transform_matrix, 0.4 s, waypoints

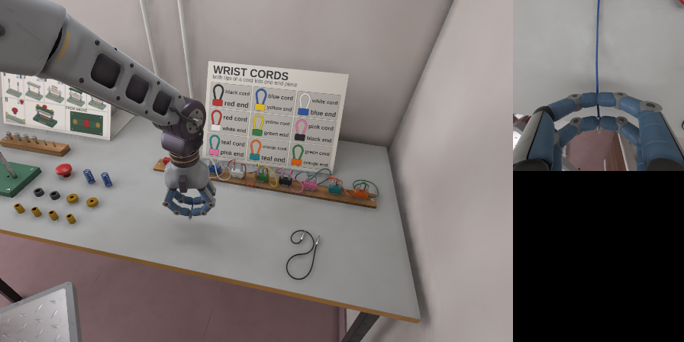R 707 206 76, -3 -5 -100, 88 -48 0, 0, tips 18 -7 131, 18 5 130, -18 9 130, -18 -9 130. Camera 601 -259 622, 38 63 -67, 87 -49 3
matrix: 0.483 0.875 -0.030 0.707 0.874 -0.483 -0.050 0.206 -0.058 -0.002 -0.998 0.076; gripper: 0.000; thumb: 0.018 -0.007 0.131; index: 0.018 0.005 0.130; middle: -0.018 0.009 0.130; ring: -0.018 -0.009 0.130

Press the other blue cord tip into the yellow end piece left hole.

matrix: 0.496 0.868 -0.034 0.707 0.867 -0.497 -0.046 0.206 -0.057 -0.006 -0.998 0.098; thumb: 0.018 0.009 0.120; index: 0.018 -0.016 0.114; middle: -0.018 -0.013 0.114; ring: -0.018 0.013 0.114
